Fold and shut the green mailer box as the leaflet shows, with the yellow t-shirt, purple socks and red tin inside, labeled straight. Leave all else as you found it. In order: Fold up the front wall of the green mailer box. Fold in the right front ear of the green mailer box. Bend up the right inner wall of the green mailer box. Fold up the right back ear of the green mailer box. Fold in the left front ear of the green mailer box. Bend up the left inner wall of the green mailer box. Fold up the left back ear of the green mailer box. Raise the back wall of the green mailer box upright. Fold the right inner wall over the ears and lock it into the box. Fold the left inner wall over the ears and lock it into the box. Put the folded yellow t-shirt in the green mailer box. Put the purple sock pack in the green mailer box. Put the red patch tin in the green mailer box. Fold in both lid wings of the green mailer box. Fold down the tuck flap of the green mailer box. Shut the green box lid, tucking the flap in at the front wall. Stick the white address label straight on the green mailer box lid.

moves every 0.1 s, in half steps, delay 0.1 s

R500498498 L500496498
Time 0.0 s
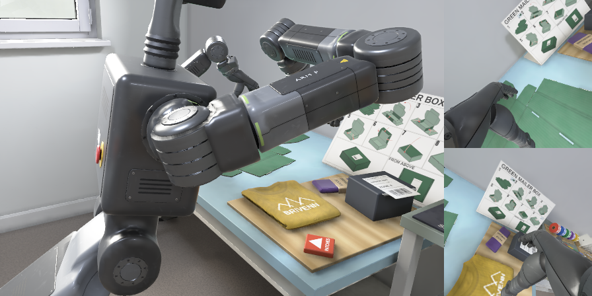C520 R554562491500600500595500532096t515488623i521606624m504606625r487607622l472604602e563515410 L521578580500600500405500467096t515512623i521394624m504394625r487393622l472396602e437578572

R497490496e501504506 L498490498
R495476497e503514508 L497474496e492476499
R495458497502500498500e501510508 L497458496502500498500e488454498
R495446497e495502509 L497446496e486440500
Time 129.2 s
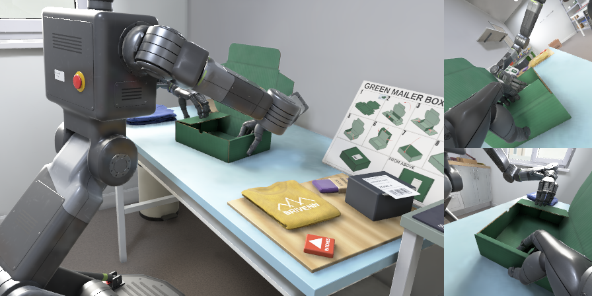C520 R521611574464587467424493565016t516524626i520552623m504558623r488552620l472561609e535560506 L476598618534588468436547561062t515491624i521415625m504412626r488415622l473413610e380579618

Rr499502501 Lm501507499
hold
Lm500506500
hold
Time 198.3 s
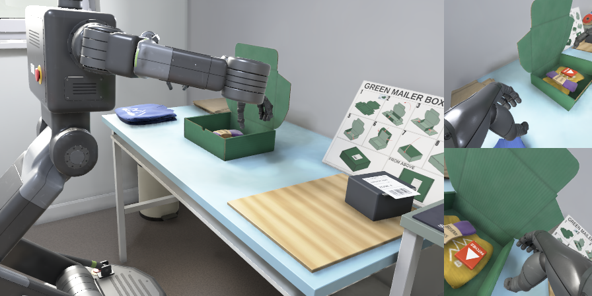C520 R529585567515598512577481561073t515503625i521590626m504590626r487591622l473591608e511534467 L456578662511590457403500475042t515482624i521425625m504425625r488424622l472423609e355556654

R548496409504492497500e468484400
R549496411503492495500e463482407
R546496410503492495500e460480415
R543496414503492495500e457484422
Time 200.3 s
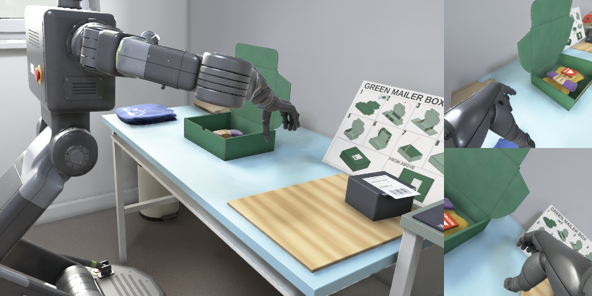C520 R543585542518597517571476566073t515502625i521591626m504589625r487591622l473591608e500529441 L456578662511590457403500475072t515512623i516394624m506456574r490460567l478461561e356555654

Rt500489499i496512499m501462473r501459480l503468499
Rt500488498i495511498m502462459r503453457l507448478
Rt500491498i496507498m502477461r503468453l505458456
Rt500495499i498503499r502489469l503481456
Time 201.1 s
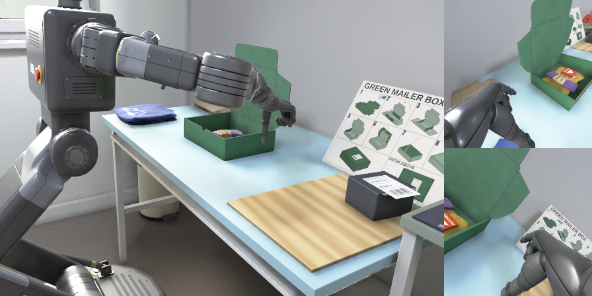C520 R543585542518597517571476566072t515488623i515606624m506544575r490539569l478539562e500529441 L456578662511590457403500475072t515512623i516394624m506456574r490460566l478461560e356555654

hold
hold
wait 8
R509484505510504511500t500511502i500489502 L521484505491488495500t500495502i499505502
R520470511520508521500t500516502i500484502 L542470511484476490500t500489502i499511502
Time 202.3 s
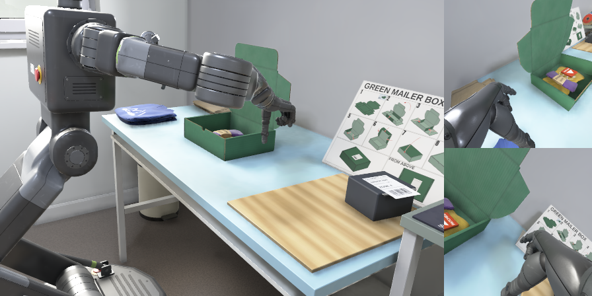C520 R543584542517597517571476566072t515488623i515605624m506544575r490540566l478539560e500529441 L456578662511589457403500474072t515512623i515394624m506456574r490460566l478461560e357556654

R527464514524510526500t500516501i500484501 L551464514480470489500t500489501i500511501
R525466514524510526500t500511500i500489500 L551464512480470487500t500488500i500512500
R523464515524510526500t500510500i500489500 L551464512480470487500t500490500i500510500
R523464515524510524500t500512500i500488500 L551464512480470487500t500489500i500512500
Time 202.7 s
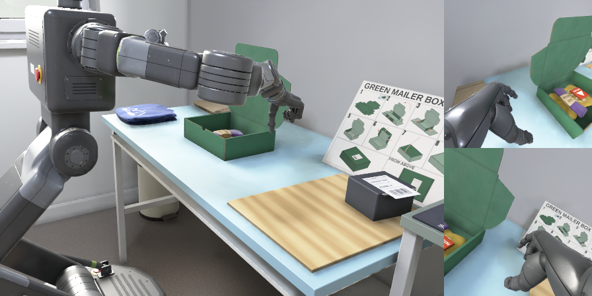C520 R548577546500594533580480556043t515506625i515586626m506544575r490540566l478539560e501527442 L468570665529581449411503454050t515498625i515410625m506456574r490460566l478461560e363558654

R522466513524510524500t500512500i500489500 L551466512480470489500t500488500i500512500
R522466513524510524500t500510500i500490500 L550466510480472489500t500490500i500511500
R522466513524510524500t500508500i500494500 L556466507480474487500t500490500i500511500
R523466515526510526500t500501499i500495499 L565468502482476487500t500491500i500505500
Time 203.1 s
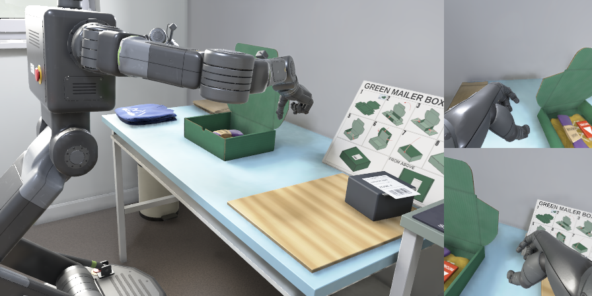C520 R552570549486586550587486547023t515520625i515573626m506544575r490540566l478539560e502527444 L479563667546569445423501436030t515485625i515424626m506456574r490460566l478461560e371560653

R523464515526510526500t501512497i502484496m500500498r500500498l501500498 L581478489484484486500t500500499
R523466515524510524500t500500499i500499500m500500499r500500499l501500500e508498513 L591486471488492488500t501493499i501511498m500500499r500499499l501500499
R522468523524510524500t500508499i500494499m500500499r500500499l500500499e511498518 L583494446492498491500t500499500i500503500m500500501r500499500l501500500
R520472537524508523500t499497502i498508502m500500501r500500501l500500501 L562496431t500496500m500500501
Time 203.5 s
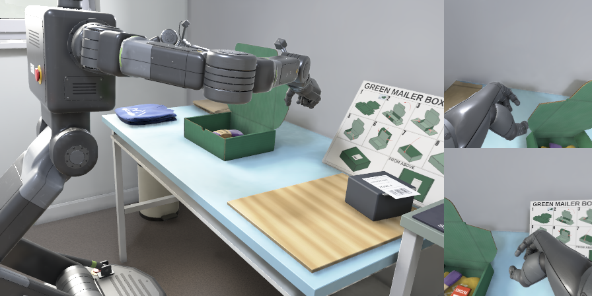C520 R557563554476571566592496539013t515526623i516564624m506543573r490540565l479539559e504527447 L498559663557558443429500429018t515478624i516433625m506456573r490460566l479461560e385563650

R514478565521504517500t500498501i499505501 L532496448t500492499i500506499m500500499r500500499l500500499
R506488588518502509500 L509496480t500499500i500498500m499500500r500501500l500500499
R481494598511500504500 Lm499500500l499500500
R462496589 L496500503m500500501r500500501l500500501
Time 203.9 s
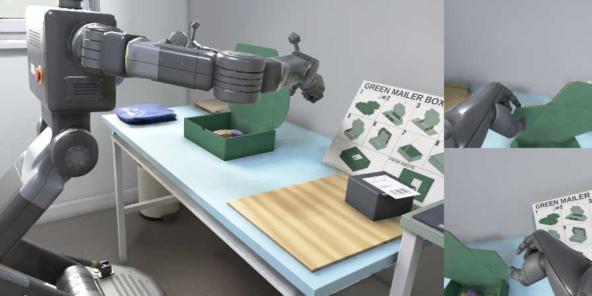C520 R560559569470558576593501536017t515524624i515569626m506544574r490540566l479539560e509530459 L504558655558558442429500429013t515474624i516434625m506456574r490460566l479461559e389564649

R466494554e511484529
hold
R498498498
R499500496502500500500
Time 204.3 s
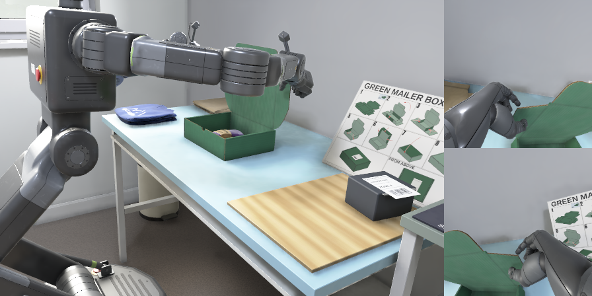C520 R555558578470557576593501536018t515524624i515570626m506544574r490540566l479539560e510528462 L504558655558557442429500429018t515476624i516430625m506456574r490460566l479461560e389564649

hold
R498498500
hold
hold
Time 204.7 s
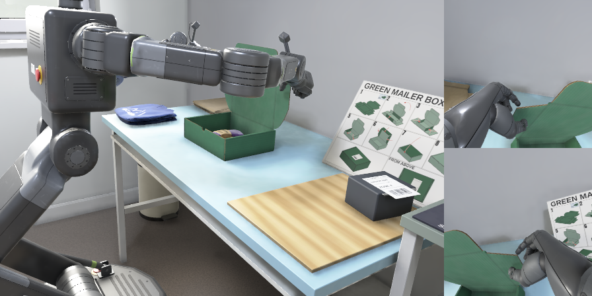C520 R555559578470557577593500536018t515524624i515570626m506544574r490540566l479539560e510528462 L504558655558558442429500429018t515476624i516430625m506456574r490460566l479461560e389564649

R498496498
R497496496 L496496499
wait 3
Rt500505500i500495500 Lt500495500i500504500
hold
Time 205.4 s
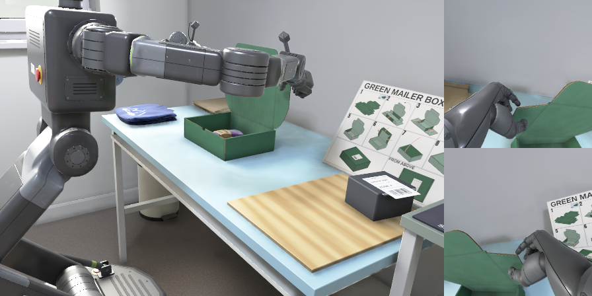C520 R555558578470557577593500536017t515524624i515570626m506544574r490540566l479539560e510528462 L504558655558558442429500429018t515476624i516430625m506456574r490460566l479461560e388564649

Rt500505500i500494500 Lt500495500i500505500
Rt500504500i500494500 Lt500496500i500505500
Rt499504500i500494500 Lt500496500i500505500
Rt500503500i501494500 Li500505500
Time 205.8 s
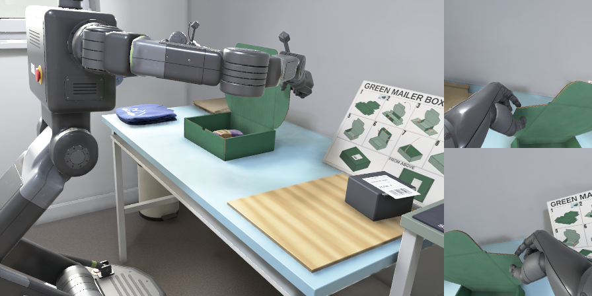C520 R555558578470557577593500536008t515530624i515562626m506543574r490540566l479539560e510528462 L504558655558558442429500429008t515470624i516436625m506456574r490460566l479461560e388564649

Rt500504500i501494500 Lt500496500i500505500
Rt500504500i501494500 Lt499496500i500505500
Rt500504500i501494500 Lt500496500i501505500
Rt500504500i501494499 Lt500496500i501505500
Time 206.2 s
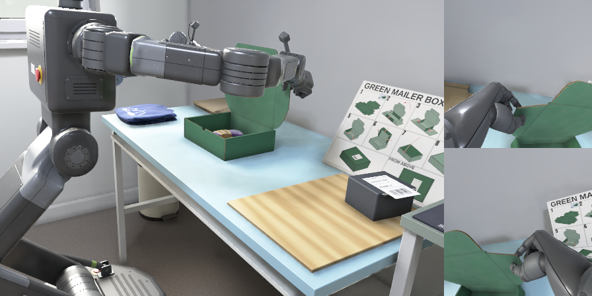C520 R555558578470557577593500536000t515535624i516555626m506543574r490540566l479539560e510528462 L504558655558558442429500429001t515465624i516442626m506456574r490460566l479461560e388564649

Rt500504500i500496499 Lt500496500i501505500
Rt500504500 Lt500496500i500505500
Rt500503499i500495499 Lt500499499i500502499
Rt501508497i502489496m500500498r500500498l500500498 Lt501494498i501507497m500500498r500500498l500500498
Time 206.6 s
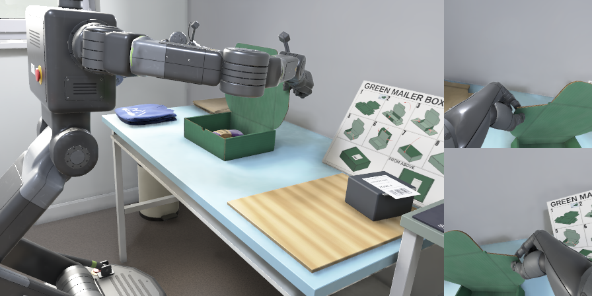C520 R555558578470557577593500536000t515537625i516553626m506543574r490540566l479539560e510528462 L504558655558558442429500429000t515462625i516446626m506456574r490460566l479461560e388564649

Rt501513495i503484494m500500497r500500497 Lt501489496i502512495m500500497r500500497l501500497
Rt502515494m500500497l501500497 Lt501486495i502513495m500500497r500500497
R491498497498508500500i502489496m500500497r500500497 L493498497500494500500m500500497r500500497l501499497
R481498493498518500500t501515495m500500497r500500497l501501497e495494485 L486498490500482500500m500500497r500500497
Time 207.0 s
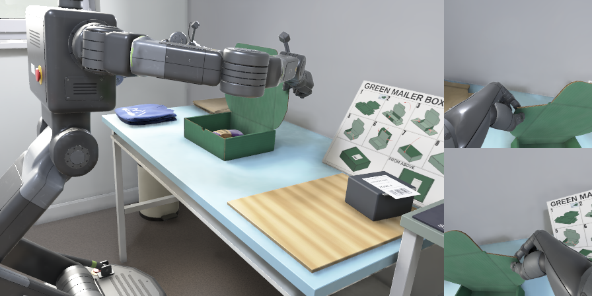C520 R555559578470557577593501536000t516536624i518549625m506544571r490540563l479539557e510527462 L504558655558558443430500429000t515461624i517448625m506456571r490460563l479461557e388564649

R472498490500526500500m500500497r500500497e493508479 L479498483500474500500m500500497r500500497l500500498
R466498489500530500500 L478498475500470500500m500500497r500500497l500500498
R462498492500534498500m500500497r500500497l500500498 L477498469500466500500
R461498498502538498500 L480500465498464500500t503488496i502514494m500500497r500499497l500499498e495524483
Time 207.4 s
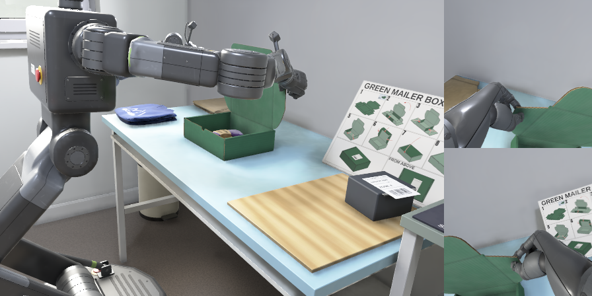C520 R550559576486558580599501517000t515537624i519549625m506544568r490540560l479540554e508530457 L500558652568558455445500416000t513460623i516448625m506456568r490460560l479460554e383569647

R460498502502538500500t504514495i500488495m500500497r500501497l500500498 L485498460498464498500
R457498509502536500500 L491498457500464498500t506491497i503514494m500500497l500499498
R456498515500536500500t506512496i500486494m500501498l500501499 L494500452500464500500t507493498r499499498
R455498521500536500500t507509497m500501498r499501499l500501499 L502500451500466500500
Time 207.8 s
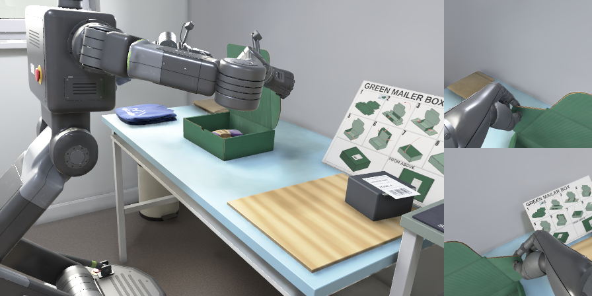C520 R544559575509558581599500489000t512542622i519552626m506544564r491541557l479540552e509536461 L497558647578558476470500404000t511456622i517445626m506456564r490459557l479459552e387575642

R456498527500536500500 L506500450500466500500m500499498r499499499l500499499
R457500533502536500500t507507498r499501499l500501499e517516591 L512500447498466500500
R457500537500534500500 L515498445498466500500t507496499i501517494m500499499r500498499
R451504536500534500500 L513504443500466500500
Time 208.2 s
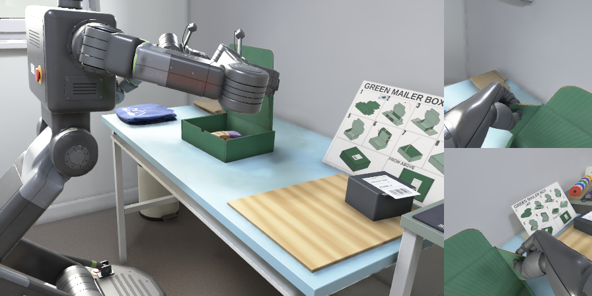C520 R538558579531557576592500462000t517540623i517555627m506545563r490542556l478542551e512539478 L498558640582558497497500400000t513455622i518444626m506455562r490458556l478458551e399579633

R442510532500530502500t500509497r500502500 L508510438500468500500e561510450
R437522514498518502500t498507498 L491520441500480500500t502497499i502519493e529514463
R441532495 L472528454e493520479
R440544481 L459540458t499492497e466528487
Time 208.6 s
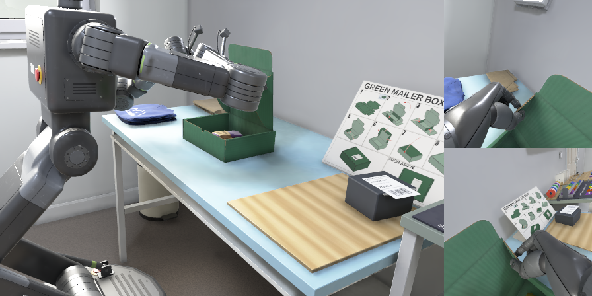C520 R529560581547556568583499444000t518541623i517560628m506545563r490543556l478542551e512543490 L496560630581556515517500402000t518459624i517443627m506455562r490457556l478458551e404582626

R440556477 L455552459e455532487
R442564477e479566483 L455564461e447536486
R450568480t498507497i502475491e469586481 L460568466e443532487
R457572483e462586478 L467570469e443528487
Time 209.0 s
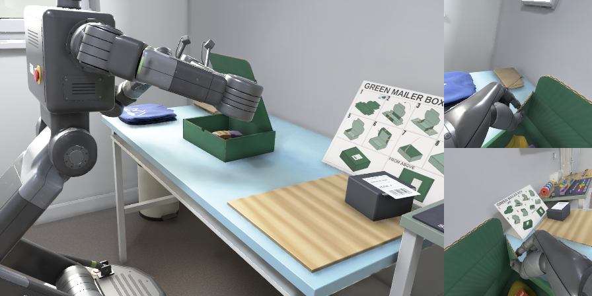C520 R518570574546556568583500444000t518540624i518559628m506545563r490543556l478542551e508555487 L486570623581556515518501402000t518460624i517444627m506455562r490457556l478458551e394589623

R461570486e460578476 L471572472e443524487
R466566491t496512496i492478491e455574475 L478570477e449520488
R474562492e455566473 L483566484t497491497i502519492e454514493
R483556493e459554472 L486560490
